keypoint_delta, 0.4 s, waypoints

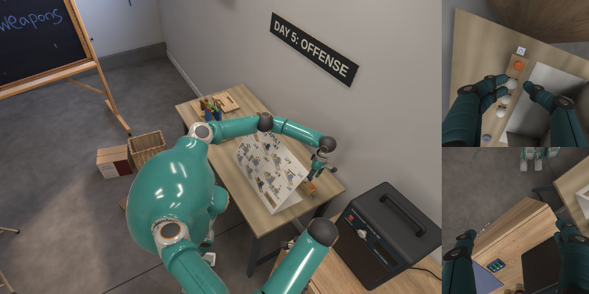R 247 865 276, 0 100 0, 12 0 99, 126, tips 0 -75 146, 12 74 147, -12 74 147. L 451 1078 758, -1 100 0, -72 -1 -70, 24, tips 0 21 146, 12 -19 146, -12 -20 146. Base. Camera 1204, 0 75 66, 100 1 0

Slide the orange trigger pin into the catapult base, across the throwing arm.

R500501500500500500500500500m500500500 L509526477502500504497500496t500500500i500500500m500500500 B500500500
